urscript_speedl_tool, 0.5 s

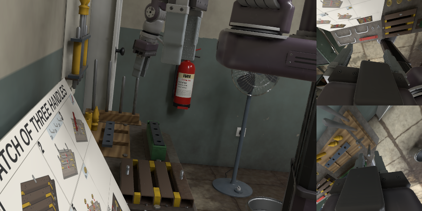R -45 199 1331, -16 98 8, 42 -1 91, 32. L 41 50 592, -1 100 0, 29 0 96, 94. Camera 386, 3 23 97, 99 -13 0

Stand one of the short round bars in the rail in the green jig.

speedl(in_tool([-0.011, -0.003, 0.088, 0.02, 0.00, 0.00]), a=5) # right
rq_move(169) # right
speedl(in_tool([0.000, 0.000, 0.000, 0.00, 0.00, 0.00]), a=5) # left
rq_move(0) # left
